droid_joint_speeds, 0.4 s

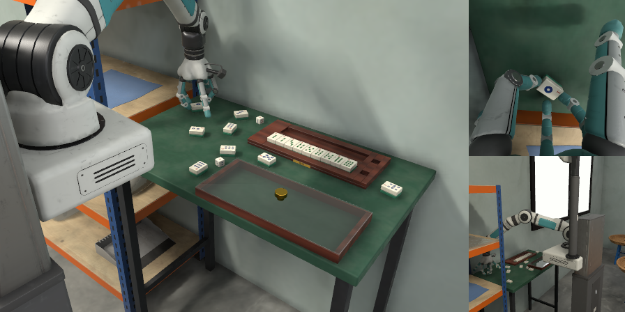R joints -29 65 64 0 51 -108, 652 330 23, 0 0 -100, -73 69 0, 41, tips 0 -28 146, 109 -36 133, 17 23 146, -16 22 146, -110 -36 131. Torso joints 697. Base. Camera -209 -632 612, 63 58 -52, 68 -73 1

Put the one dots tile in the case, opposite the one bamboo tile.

[0.12, -0.41, 0.48, 0.00, -0.08, 0.01, 0.76, 0.000, 0.000, 0.000, 0.000, 0.000, 0.000, 0.000, 0.000, 0.000, 0.000, 0.000, 0.000, 0.005, 0.002, 0.002, 0.000, 0.000, 0.000, 0.000]
